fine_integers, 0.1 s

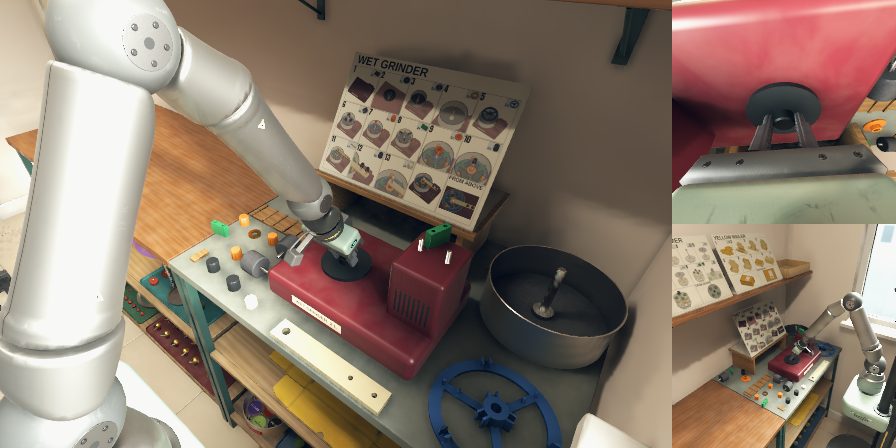R 555 25 940, 44 0 -90, 0 100 0, 31. Base. Camera 62 -350 1494, 62 50 -60, 63 -78 0
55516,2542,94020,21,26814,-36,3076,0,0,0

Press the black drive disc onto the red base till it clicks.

55518,2533,94020,19,26812,-34,134,0,2,1
